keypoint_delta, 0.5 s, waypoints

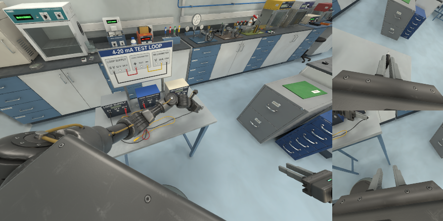R 488 492 115, -19 71 68, 96 0 27, 30. L 251 597 544, 74 60 31, 44 -9 -89, 11. Head 25 49. Camera 658, 0 76 65, 100 0 0

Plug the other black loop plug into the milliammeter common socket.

R500500500 L495504490459482596453487561
